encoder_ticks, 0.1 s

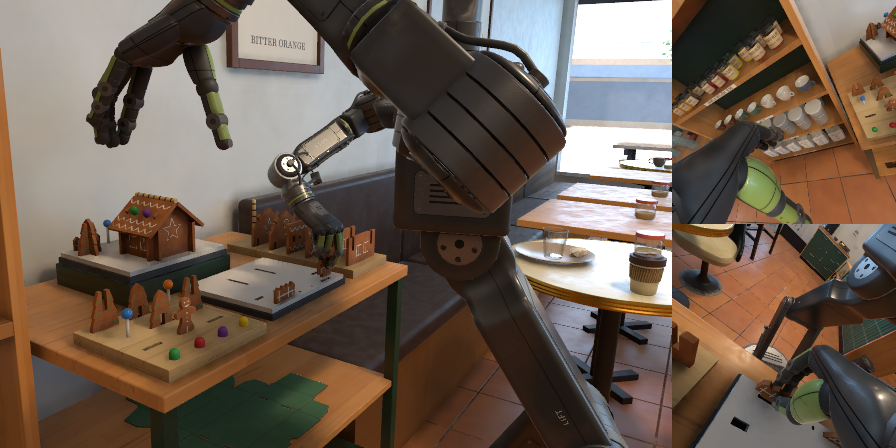R joints 89 59 -117 111 -65 78 63, 285 -257 867, 0 0 -100, -94 33 0, 4, tips 15 38 125, 24 57 126, 6 57 125, -10 43 56, -22 41 51. L joints 98 101 -54 127 98 -92 28, 306 400 1188, 0 0 -100, -100 0 0, 96, tips 15 12 123, 21 -106 124, 4 -106 125, -13 -107 122, -28 -104 102. Torso joints 447. Base. Camera 11 958 1236, 20 -95 -22, -98 -21 2
3060,2714,717,3309,1306,2940,2760,4,15,38,125,24,57,126,6,57,125,-10,43,56,-22,41,51,3158,3194,1430,3492,3166,999,2366,96,15,12,123,21,-106,124,4,-106,125,-13,-107,122,-28,-104,102,447,0,0,2048

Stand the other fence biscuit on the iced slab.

3060,2713,717,3308,1306,2940,2761,0,17,47,122,23,52,124,6,52,123,-10,43,56,-21,41,52,3158,3194,1430,3492,3166,999,2366,96,15,12,123,21,-106,124,4,-106,125,-13,-107,122,-28,-104,102,447,0,0,2048
